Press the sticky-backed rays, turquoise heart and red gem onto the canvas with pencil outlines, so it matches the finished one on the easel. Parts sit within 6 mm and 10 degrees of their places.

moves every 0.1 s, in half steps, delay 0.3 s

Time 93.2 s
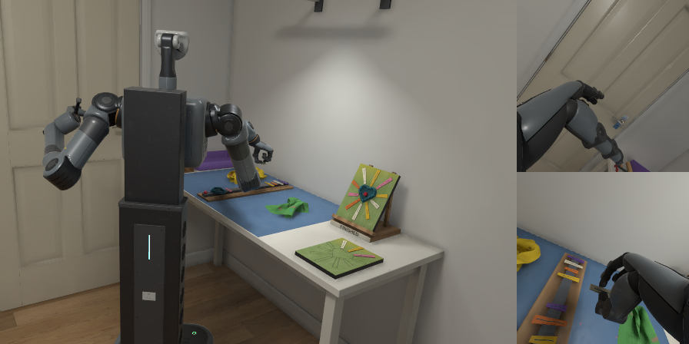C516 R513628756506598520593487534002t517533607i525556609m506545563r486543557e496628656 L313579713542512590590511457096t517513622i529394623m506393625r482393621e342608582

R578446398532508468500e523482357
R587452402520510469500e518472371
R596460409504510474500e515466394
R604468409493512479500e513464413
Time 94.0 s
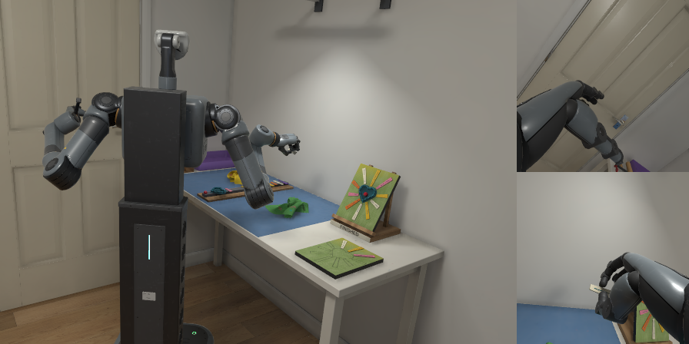C516 R549604713544577546582444514002t517533608i525556609m506545563r486543557e506620606 L313579713542512590590511457096t517513622i529394623m506393625r482393621e343607583

R610496407485514487500e494468446
R606500406485514489500e491468451
R603506403488514491500e486470456
R598512398488514491500e481474459
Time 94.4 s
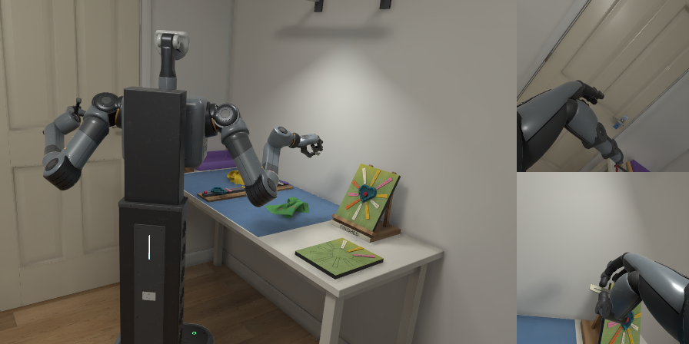C516 R573600694556576533577438513002t517533608i525556609m506545563r486543557e506613593 L313579713542512590590511457096t517513622i529394623m506393625r482393621e342608582

R588522390486514491500e475478461
R576526384486514493500e473480463
R564534377485514499500e466486467
R550540376484512510500e462496478
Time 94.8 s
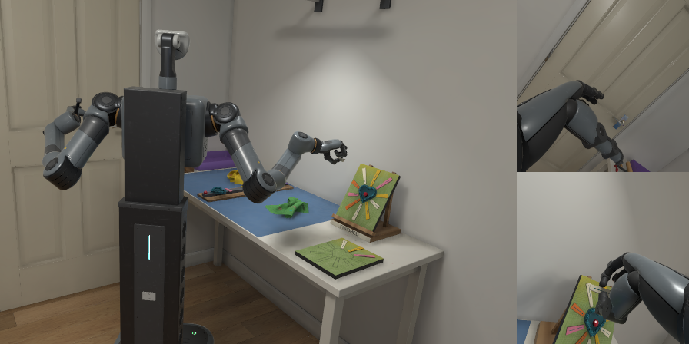C516 R595602672564574520574433512002t517533608i525556609m506545563r486543557e502607584 L313579713542512590590511457096t517513622i529394623m506393625r482393621e343607582

R531544374485512526500e465496483
R516548373486512540500e474494485
R501554377491510549500e479498490
R487558378493510553500e481508498
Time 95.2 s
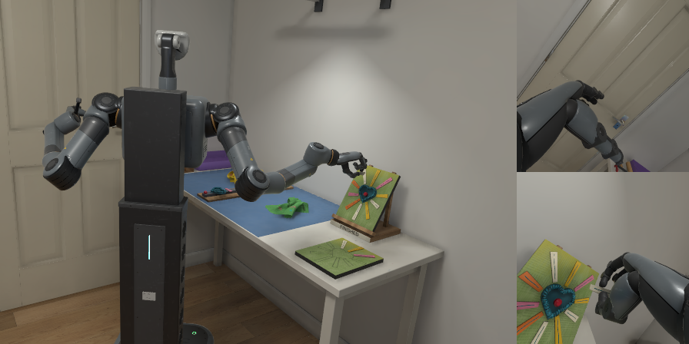C516 R608609645562578505577438513002t517533608i525556609m506545563r486543557e495604578 L313579713542512590590511457096t517513622i529394623m506393625r482393621e342607582

R474562385497508550500e477522509
R462570388502506547500e473522508
R453576392504504538500i499495497e462504494
R448580395503504530500
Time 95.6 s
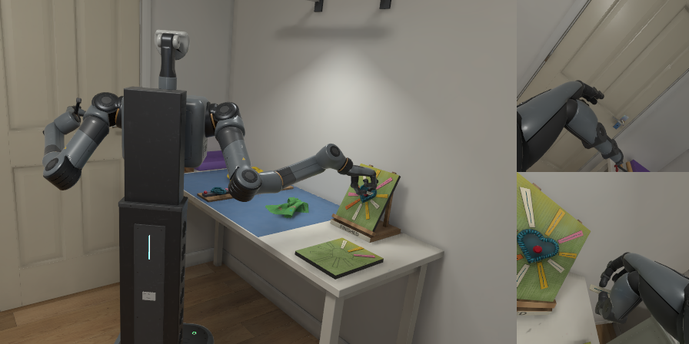C516 R606622618531595496595470509002t517533608i525556609m506545563r486543557e490606578 L313579713542512590590511457096t517513622i529394623m506393625r482393621e342608582

R443588402503506522500
R443594412503506514500
R452592433502504508500
R464586451
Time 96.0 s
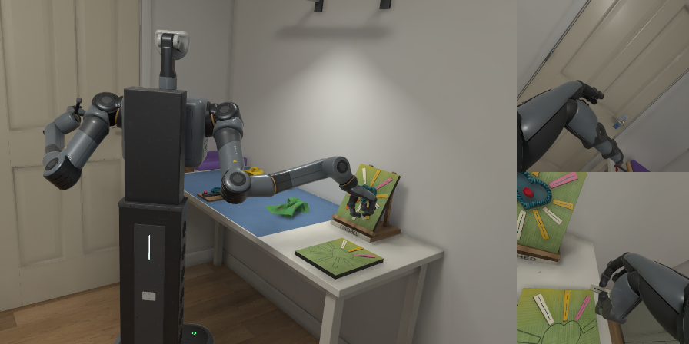C516 R595638595505600499600495506002t517533608i525556609m506545563r486543557e480606576 L313579713542512590590511457096t517513622i529394624m506393625r482393621e343607582

R479570472
R489556486
R495538495
R498520498
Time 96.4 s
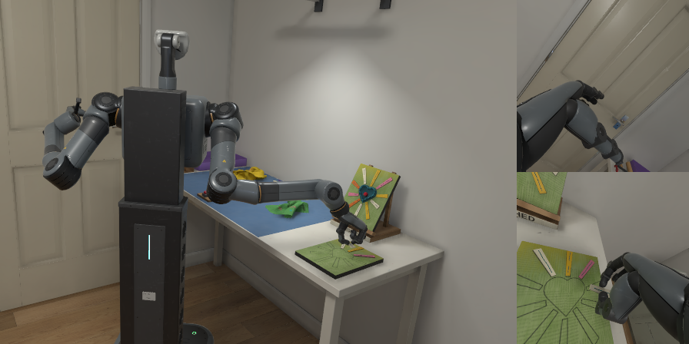C516 R585657581500600500600500503002t517533608i525556609m506545563r486543557e472608577 L313579713542512590590511457096t517513622i529394623m506393625r482393621e343607582

hold
hold
hold
R506512499
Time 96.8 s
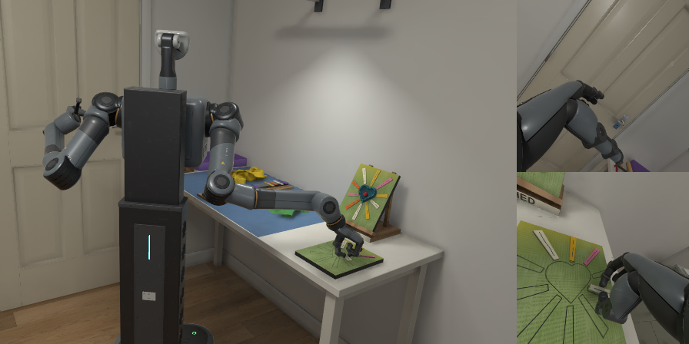C516 R584665580500600500600500503002t517533608i525556609m506545563r486543557e471610578 L313579713542512590590511457096t517513622i529394623m506393625r482393621e343607582

R509524496500502500500
R508522498
R502516500
R498512500
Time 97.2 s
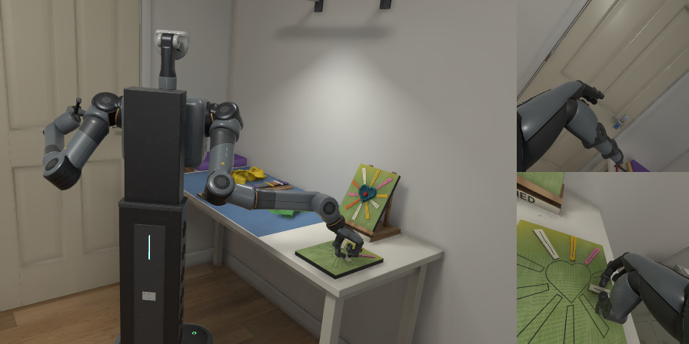C516 R585666580500600500600500503002t517533608i525556609m506545563r486543557e472610579 L313579713542512590590511457096t517513622i529394624m506393625r482393621e343607582

R498512498t501505498i500496498
R498512498500500502500t500501500i500498500
Rt500499501i500501500
Rt500498501
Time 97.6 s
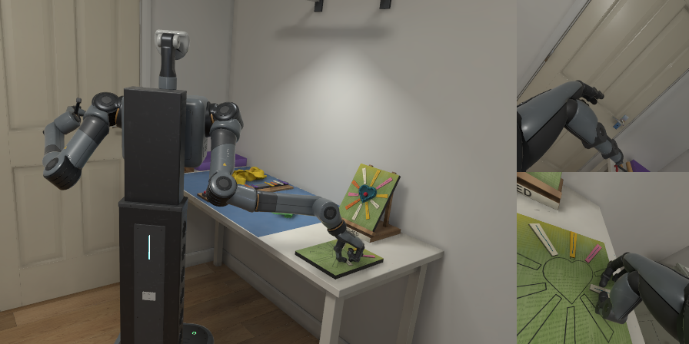C516 R585669580501600500600499502002t517533607i525556609m506545563r486543557e473611579 L312579713542512590590510457096t517513622i529394623m506393625r482393621e343607582

R498512500t500497500i500502500
Rt500496501i500503501
Rt500494501i500506501
Rt500493502
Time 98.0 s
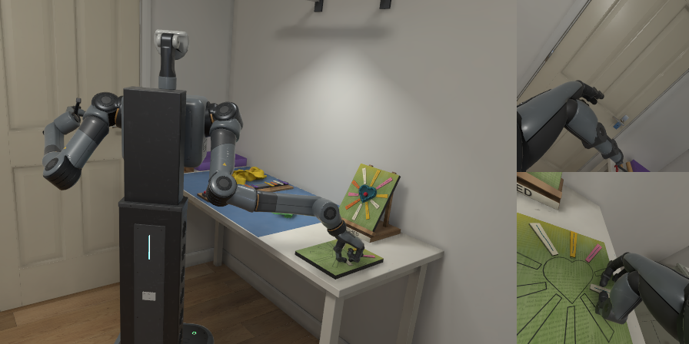C516 R585669580500600500600500503002t517533606i525557608m506545563r486543557e473611579 L312579713542512590590510457096t517513622i529394623m506393625r482393621e343607582

Rt500493502i501507502
Rt500494502i501506502
R498508500i501505502
R498500500t500500502i500503502m500499512r500498510
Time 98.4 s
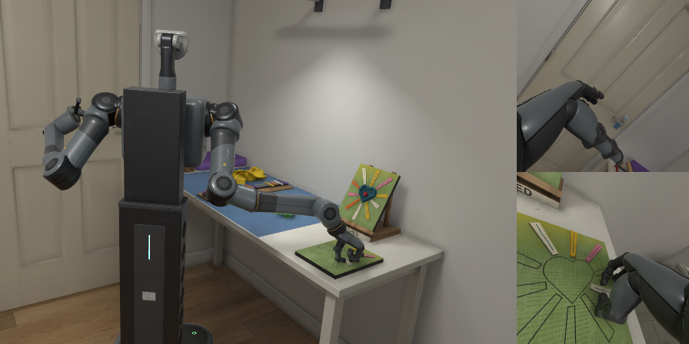C516 R585669580500600500600500502008t517528606i525560607m506545563r486543557e473611579 L312579713542512590590510457096t517513622i529394623m506393625r482393621e343607582

R498492500t500501500i500499500m500499511
R500492500t501504499i500496499m500499506r500499506
Rt501505498i500494497m500500497r500500497
Rt501505498m500500497r500500497
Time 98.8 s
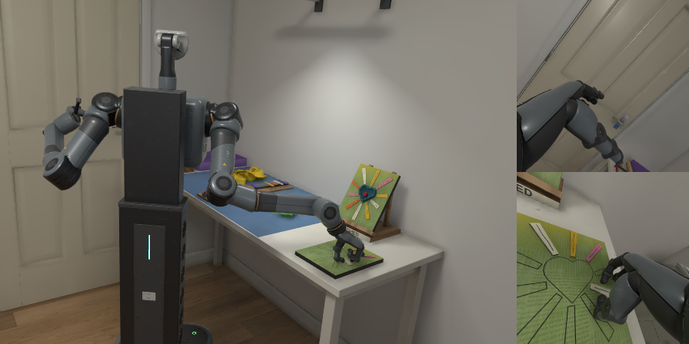C516 R585668580500600500600500502010t517527608i525563609m506544572r487541564e473611579 L313579713542512590590511457096t517513622i529394623m506393625r482393621e343607582

Rt500501501i500499501m500500503r500499503
Rt499502502i500498503m500500505
Ri500498502
Rt499504501i499496501
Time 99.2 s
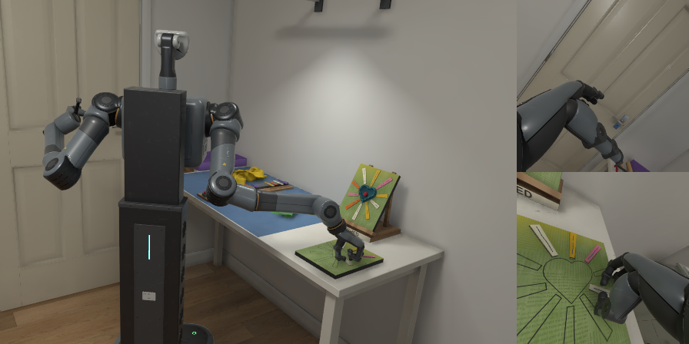C516 R585668580500600500600500502003t518532606i525558607m506544571r487540563e473611579 L313579713542512590590511457096t517513622i529394623m506393625r482393621e343607582

Rt500505500i500495500
Rt500505500i499495500
Rt500504500
Rt500504500i500498500
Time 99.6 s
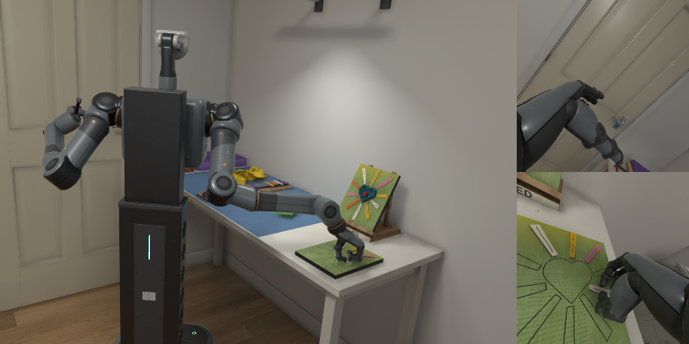C516 R585668580500600500600500502000t517535608i525554609m506544575r487540567e473611579 L313579713542512590590511457096t517513622i529394623m506393625r482393621e343607582

Rt500505500
R498504498t500501499i500499499
R495508497t501503498i500496498m500500499r500500499
R496518499t501505496i499494496m500500497r500500497
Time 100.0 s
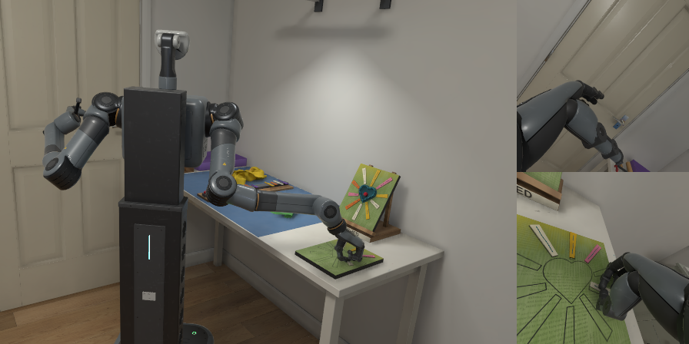C516 R585668580500600500600500502000t517539608i524551609m506544575r487540567e473611579 L313579713542512590590511457096t517513622i529394623m506393625r482393621e343607582

R496526499t501506497i499494497
R496526499m500500497r500500497
Ri499494498m500500497r500500497
Rm500500497r500500497
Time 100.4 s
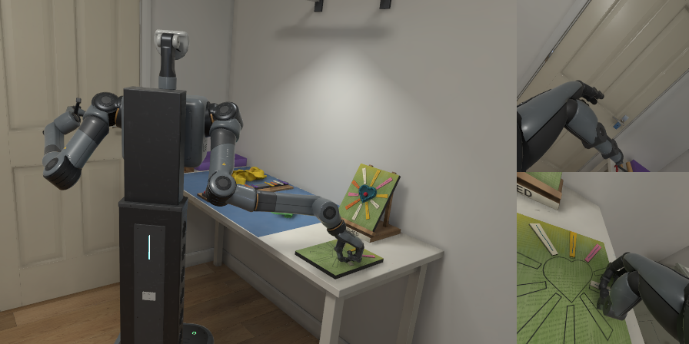C516 R585668579501600500600499503000t517539607i524550607m506544572r487540565e473611579 L312579713542512590590510457096t517513622i529394623m506393625r482393621e343607582

Rm500500497r500500497
R496522499m500500497r500500497
R496506499m500500497
R498490498r500500498
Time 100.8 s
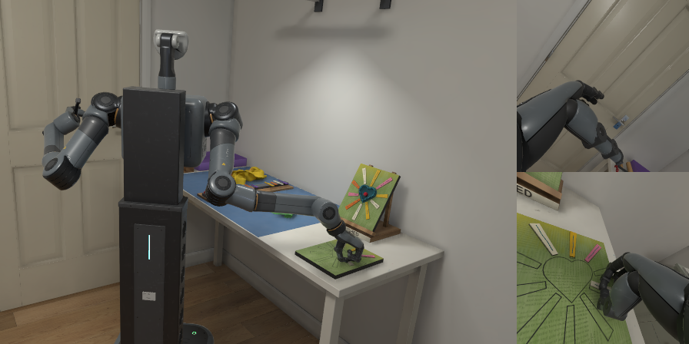C516 R585668579501600500600499503000t517539607i524550607m506544569r487540561e473611579 L312579713542512590590510457096t517513622i529394623m506393625r482393621e343607582

R506476499t501501499i500500499m500500501r500500501
R515468501t501493501i501510501m500500505r500500505
R511478502t501488501i502516501m500500506r500500507
Rt500488501i501515501m500500506
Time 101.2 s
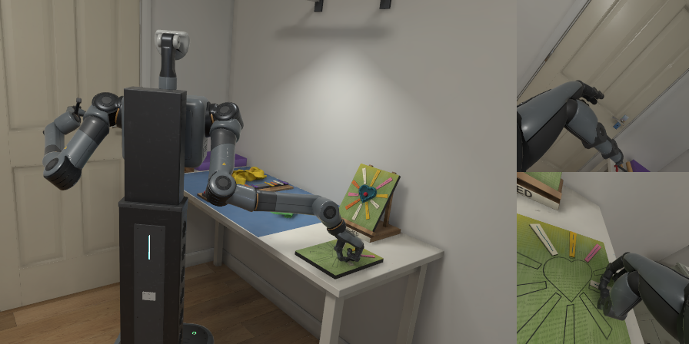C516 R585666579500600500600500502000t516540607i524549608m506544566r487540559e473610578 L313579713542512590590511457096t517513622i529394623m506393625r482393621e343607582

R502500500500502500500t500492500m500500504r500501504
Rm500500503
R500500500r500500501
hold
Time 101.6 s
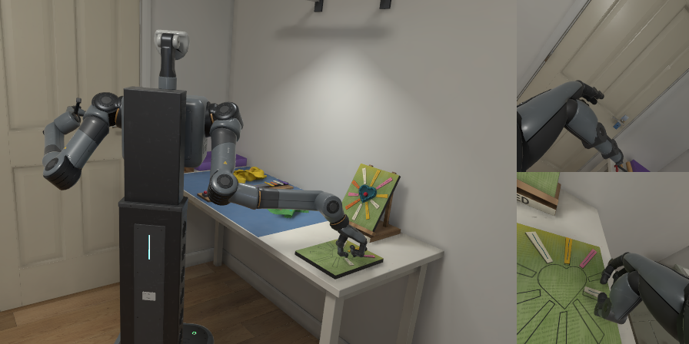C516 R587663579500600500600500502010t517528608i526565609m506544574r487540566e474609578 L313579713542512590590511457096t517513622i529394623m506393625r482393621e343607582

hold
R500512500
R498524500500502500500
R498526502
R500518502
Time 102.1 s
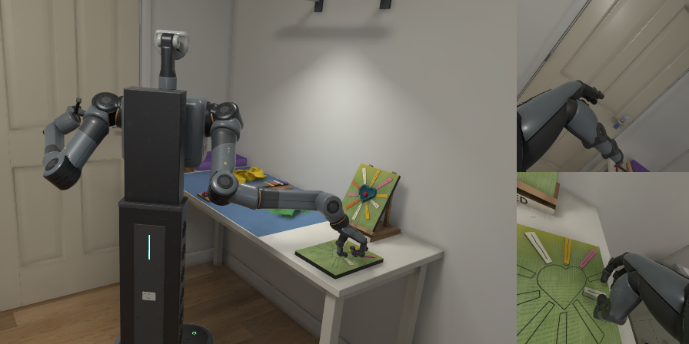C516 R587664579500600500600500502012t517527608i526566609m506544575r487540567e474610578 L313579713542512590590511457096t517513622i529394623m506393625r482393621e343607582

R500514500
R500512500
hold
hold
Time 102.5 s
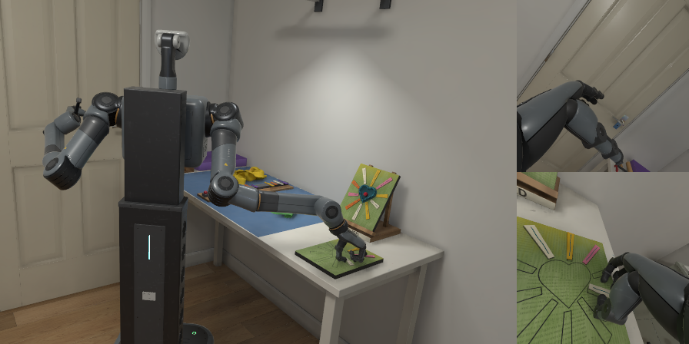C516 R587669579500600500600500501012t517527608i526566609m506544575r487540567e474611579 L313579713542512590590511457096t517513622i529394623m506393625r482393621e343607582

Rt500502500i500498500
Rt500505500i500496500
hold
Ri500496501
Ri500496501
Ri500496501
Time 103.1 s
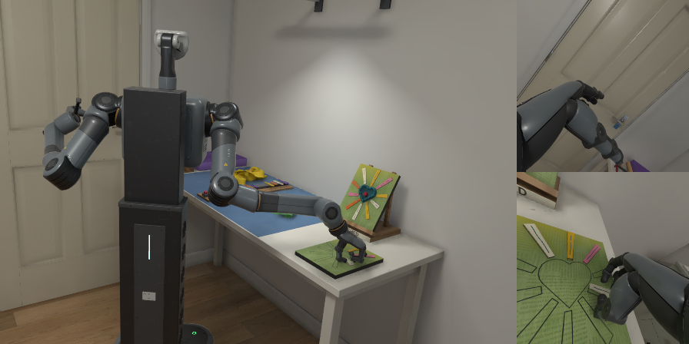C516 R587669579500600500600500501008t517529607i526564608m506544575r487540567e474611579 L313579713542512590590510457096t517513622i529394624m506393625r482393621e343607582

Rt500501500i500496500
Rt500502500i500495500
Rt500498500
Ri500496501
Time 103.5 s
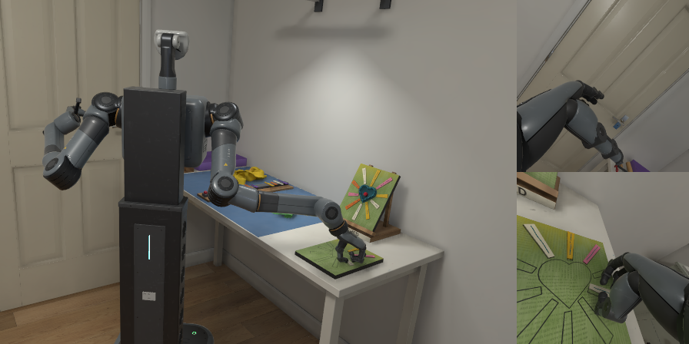C516 R587669579500600500600500501004t517532607i525560609m506544575r487540567e474611579 L313579713542512590590511457096t517513622i529394623m506393625r482393621e343607582

Rt500501500i500499500
Rt500504500i500498499m500500498r500500498
Rt501506498i500497497m500500497r500500497
Rt501506498i500496497
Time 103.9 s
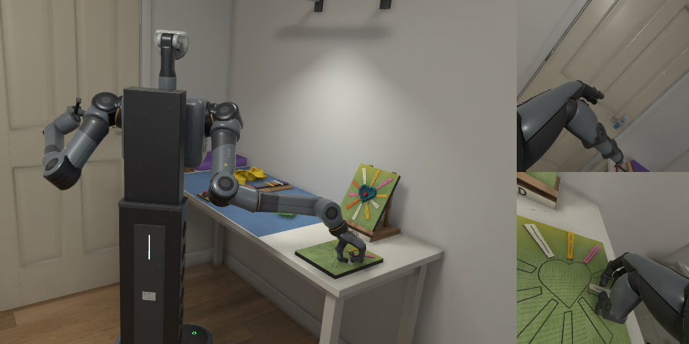C516 R587669579500600500600500501003t517531607i525555609m506544575r487540567e474611580 L313579713542512590590511457096t517513622i529394623m506393625r482393621e343607582

Rt501506498i500494497m500500497r500500497
Rm500500497r500500497
Rm500500497r500500497
hold
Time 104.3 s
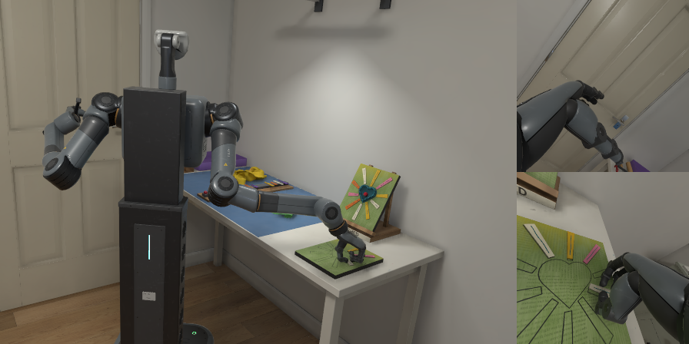C516 R587669579500600500600500501001t517533607i525557608m506544572r487540564e474611579 L312579713542512590590510457096t517513622i529394623m506393625r482393621e343607582

Rm500500497r500500497
hold
R500500500
R500492500m500500497r500501498
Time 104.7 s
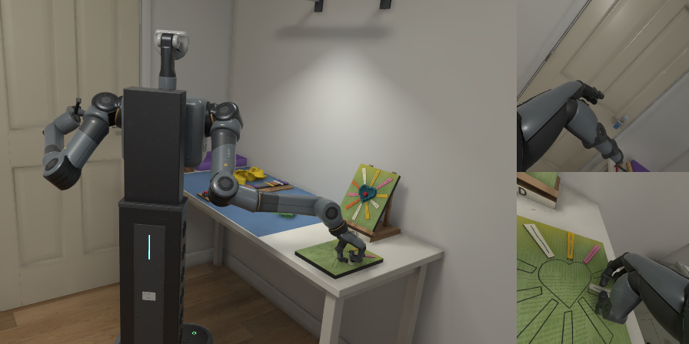C516 R587669579500600500600500501001t517533607i525556608m506544569r487540561e474611579 L313579713542512590590510457096t517513622i529394623m506393625r482393621e343607582

R500484500
R500480500
R498482500m500501498r500501499
R500486500
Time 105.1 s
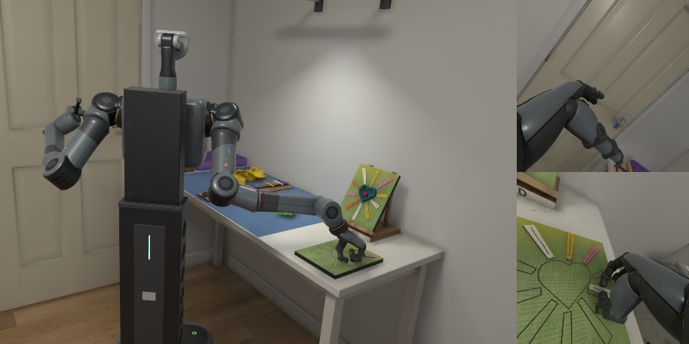C516 R587667579500600500600500501001t517533607i525556609m506544565r487541558e474611579 L313579713542512590590511457096t517513622i529394623m506393625r482393621e343607582

hold
R502496500
hold
hold
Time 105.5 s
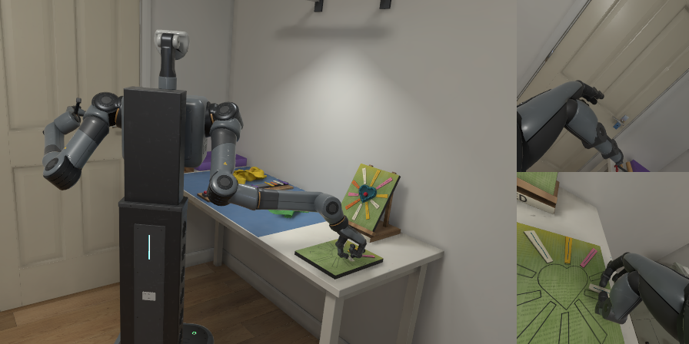C516 R587664579500600500600500501002t517533607i525556609m506545563r487542557e474610578 L313579713542512590590511457096t517513622i529394623m506393625r482393621e343607582

hold
R495510497500496500500
R493518495500492500500
R495520495500492500500
R498516500
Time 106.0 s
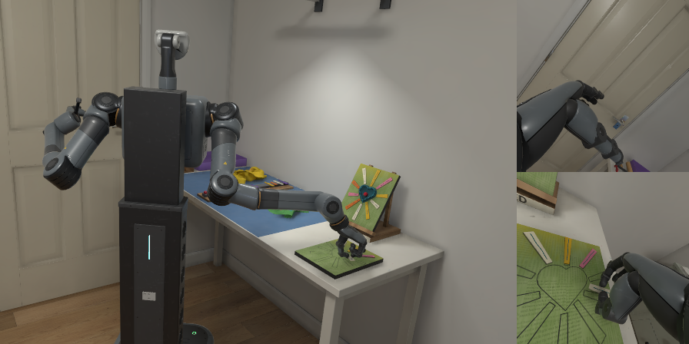C516 R587664579500600500600500501002t517533607i525556609m506545563r487542557e474610578 L313579713542512590590511457096t517513622i529394623m506393625r482393621e343607582

R500514502
R500510502t501504499i500495498r500501500
R500506500t500501499i500498499
Rt500499500i500501500r500499500
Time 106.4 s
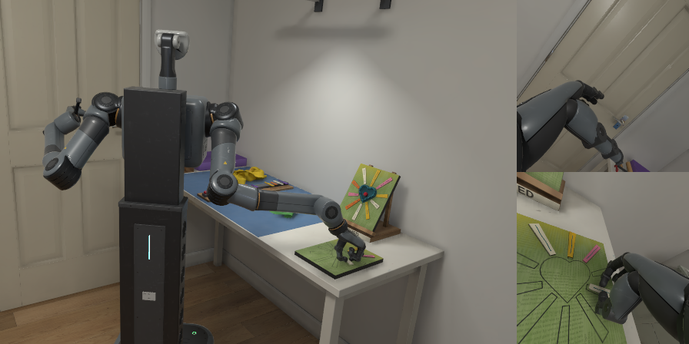C516 R586668579500600500600500505002t517533607i525556609m506545563r487542557e474610578 L313579713542512590590511457096t517513622i529394623m506393625r482393621e343607582

Ri500502500r500499500
Rt500498500i500503500
Rt500497500i500504500
Rt500495501i500505501
Rt500495501i500505501
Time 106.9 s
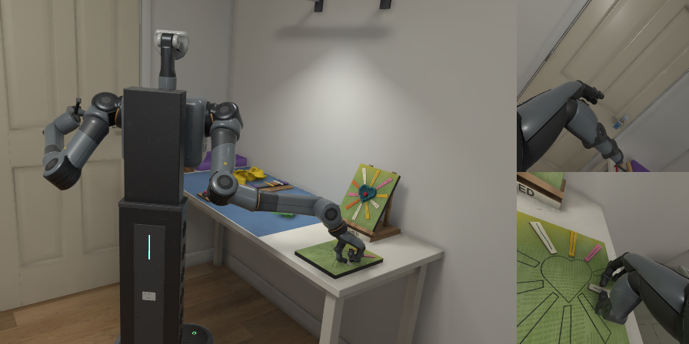C516 R586669579500600500600500505003t517532607i525557608m506545563r487542557e474610578 L313579713542512590590511457096t517513622i529394623m506393625r482393621e343607582

R500500500t500495501i500505502
R500490500t500496501
R500478500
R500480500t500500501i500501500m500499512r500499510
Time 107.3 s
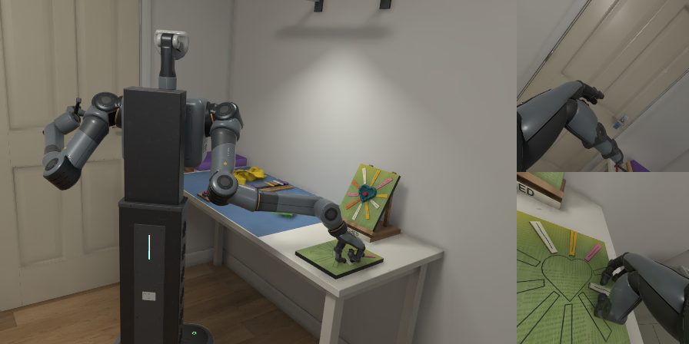C516 R586669579500600500600500505009t517527607i525561608m506545563r487542557e474610578 L313579713542512590590511457096t517513622i529394623m506393625r482393621e343607582

Rt500503499i500497498m500499511r500499509
Rt500502500i500500499m500500510r500499508
Rt500501499i500499499
Rt500503499i500497499m500500499r500500499
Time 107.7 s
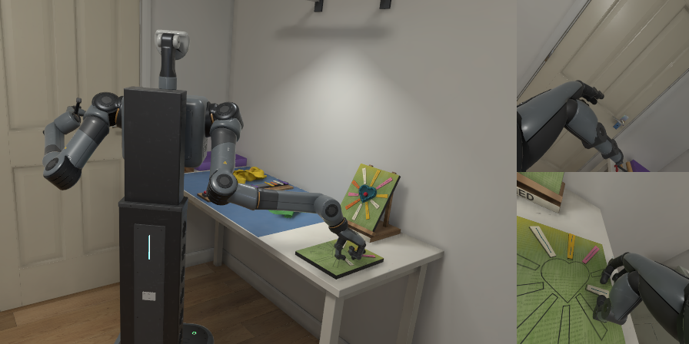C516 R586666579500600500600500505011t517526608i525563609m506543572r487540564e473609577 L313579713542512590590511457096t517513622i529394623m506393625r482393621e343607582

Rt500505500i500496500m500499500r500500501
Ri500496501m500499500
Rt500503501i500497501m500500501r500500501
Rt500502500i500496500
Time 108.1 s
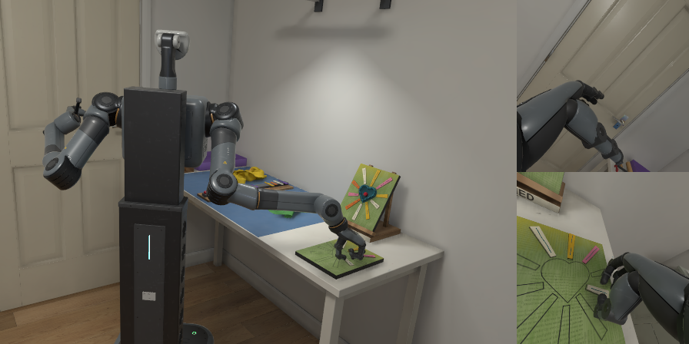C516 R586666579500600500600500505006t517529607i525560608m506544574r487540566e473609577 L313579713542512590590511457096t517513622i529394623m506393625r482393621e343607582

Rt500503500i500495500
Rt500504500i500495500
Rt500504500i500495500
Rt500504500
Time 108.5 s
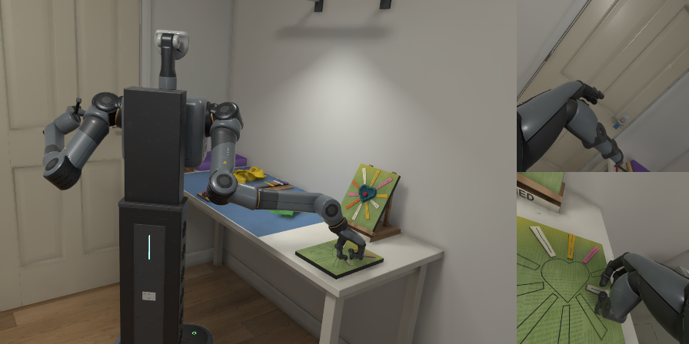C516 R586666579500600500600500505000t517533607i525555609m506544575r487540567e473609577 L313579713542512590590511457096t517513622i529394623m506393625r482393621e343607582

Rt500504500
R498508498t500504500
R496516499t500505500
R496524501t500501499i500499499
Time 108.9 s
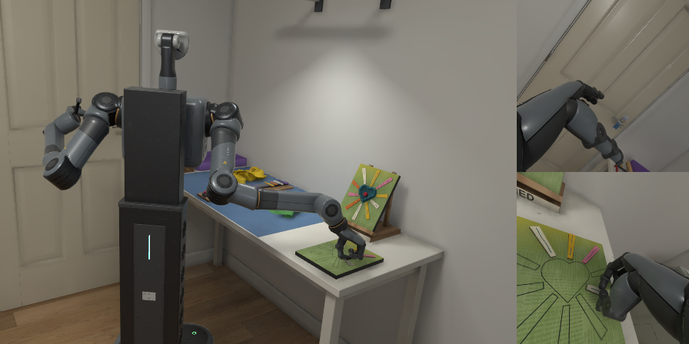C516 R586666579500600500600500505000t517537608i524551609m506544575r487540567e473609577 L313579713542512590590511457096t517513622i529394623m506393625r482393621e343607582

R500524500t501502499i500497499m500500498r500500498
R498522500t501502498i500496498m500500497r500500497
Rt501505499i500494498
Rt501505498m500500497r500500497
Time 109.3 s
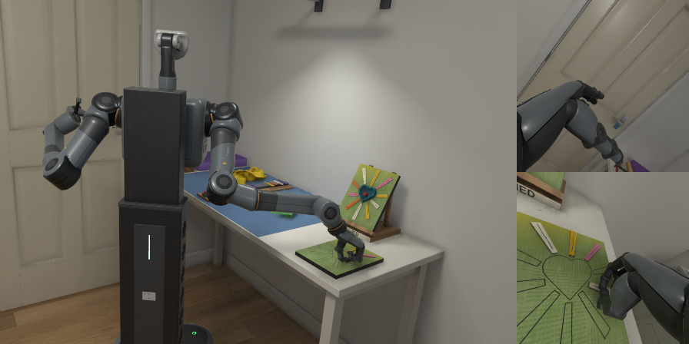C516 R585668579501600500600499505000t517539607i524551608m506544575r487540566e473610578 L312579713542512590590510457096t517513622i529394623m506393625r482393621e343607582

Rm500500497r500500497
R498516500m500500497
R498504500m500500497r500500497
R498488500t501505499
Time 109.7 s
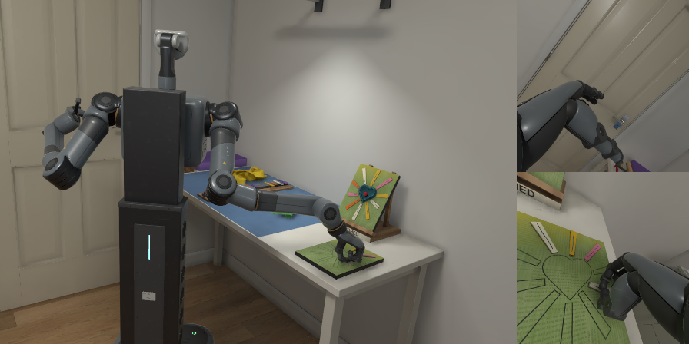C516 R585668579501600500600499505000t517540606i524549607m506544571r487540562e473610578 L312579713542512590590510457096t517513622i529394623m506393625r482393621e343607582

R500474502t501501500i500501500m500499500r500501500
R505460503t500493502i501510501m500500504r500500504
R514442515t500488502i501516501m500500506r500500506
R525424529t500487502i501514501m500501506r500500506
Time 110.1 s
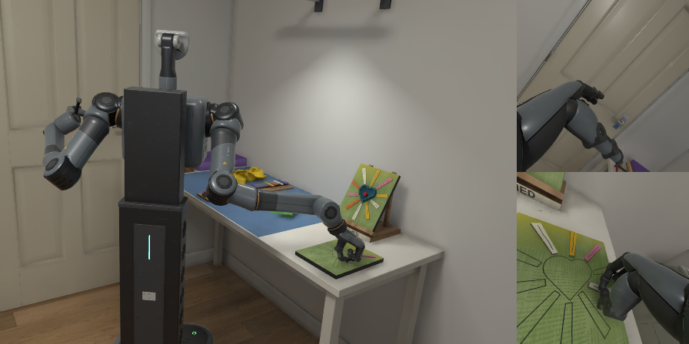C516 R585666579500600500600500505000t517540607i524549608m506544568r487541560e473609577 L313579713542512590590511457096t517513622i529394623m506393625r482393621e343607582

R542410552499498496500r500500503
R558404573498496490500t500497499
R565408590496496484500
R563416598497496478500
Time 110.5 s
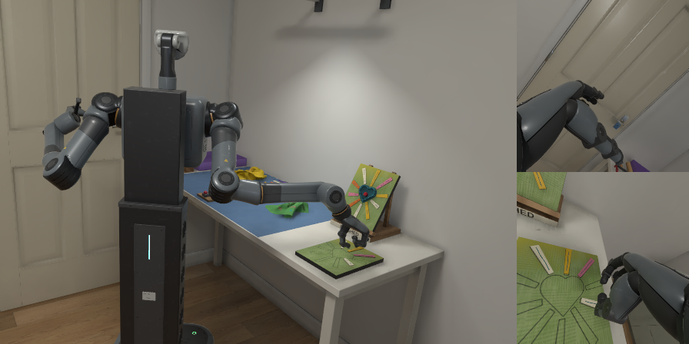C516 R591651585501600500600499506011t517527609i526565609m506544575r487541566e477606575 L313579713542512590590511457096t517513622i529394623m506393625r482393621e343607582

R561424605497496468500
R556428612497494460500
R547436617498494453500
R539442618501494451500
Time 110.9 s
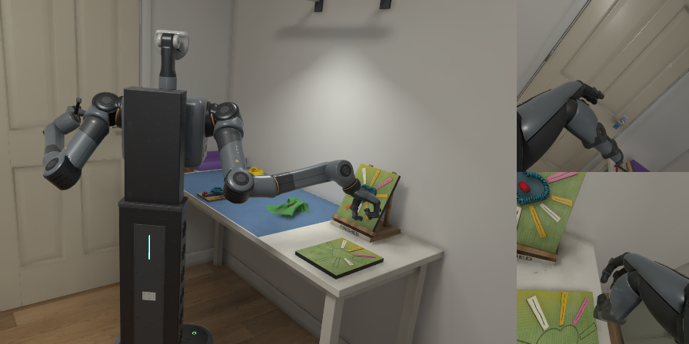C516 R605632606517598497598483509012t517527608i526566609m506544575r487541566e489608579 L313579713542512590590511457096t517513622i529394623m506393625r482393621e343607582

R530448624505492448500
R522452626509492449500
R509456631513490456500
R500460635513488468500
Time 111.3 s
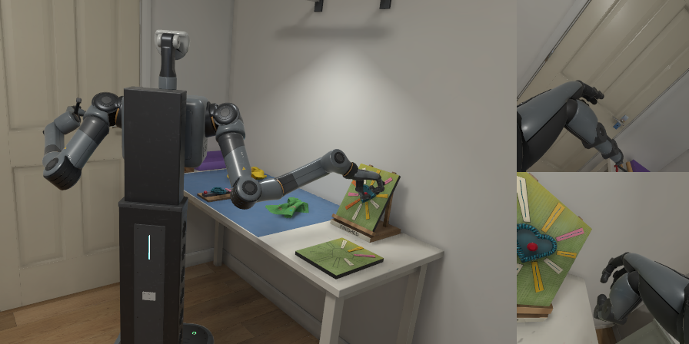C516 R615619631550586499586450513012t517527608i526566609m506544575r487541566e493619593 L313579713542512590590511457096t517513622i529394623m506393625r482393621e343607582

R488464638515488484500
R476466637516488496500e518518572
R459470634515488503500e513512565
R448478631515486505500e502512565
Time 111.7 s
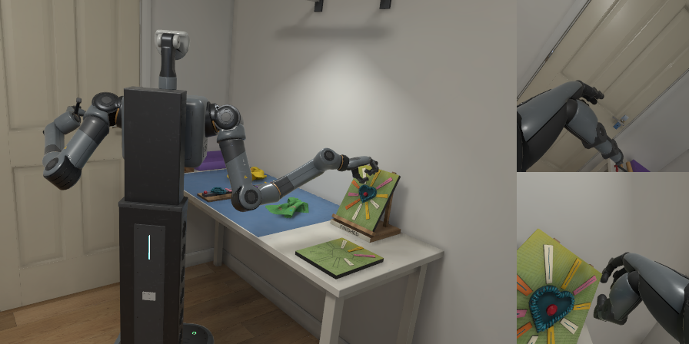C516 R616609660568572511571431513012t517527608i526566609m506544575r487540566e494628614 L313579713542512590590511457096t517513622i529394623m506393625r482393621e343607582

R438484627513486505500e490514564
R430490625514486507500e482512564
R422496618514488509500e488506540
R415502616514488509500e491504525
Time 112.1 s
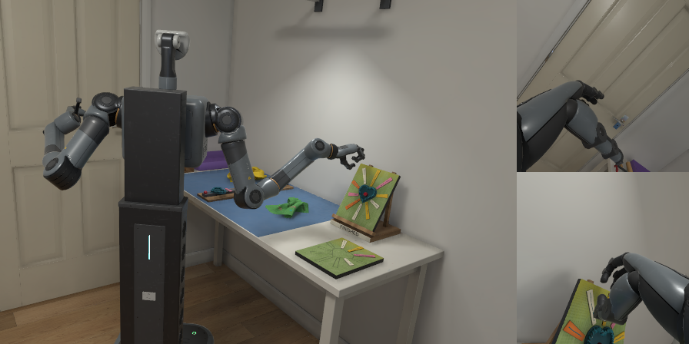C516 R605604689565572526572431512012t517527608i526566609m506544575r487540566e495631628 L313579713542512590590511457096t517513622i529394623m506393625r482393621e342608582

R412508610514488509500e494504518
R410514609514486509500e495502515
R409520607513486511500e494502520
R407524605511486514500e502498520
